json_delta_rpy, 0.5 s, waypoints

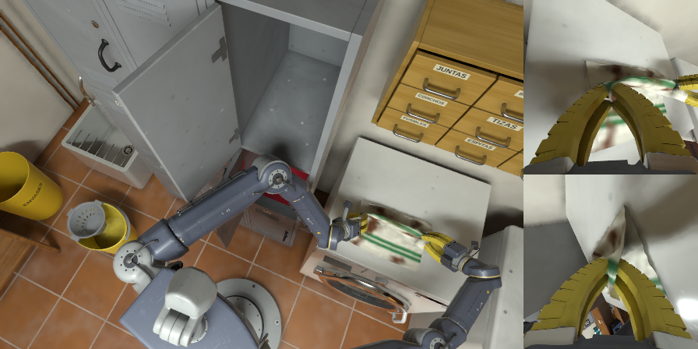R 737 -439 919, 28 75 -60, -41 -47 -78, 0. L 661 -208 914, 77 -29 -57, 12 -81 57, 0. Camera 131 -128 2229, 31 25 -92, 60 -80 -1

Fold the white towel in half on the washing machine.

{"right": {"position": {"x": -35.4, "y": -9.0, "z": -27.9}, "rotation": {"roll": -4.0, "pitch": -6.9, "yaw": 12.1}}, "left": {"position": {"x": -36.5, "y": -8.8, "z": -25.1}, "rotation": {"roll": -0.1, "pitch": 7.3, "yaw": -7.6}}}
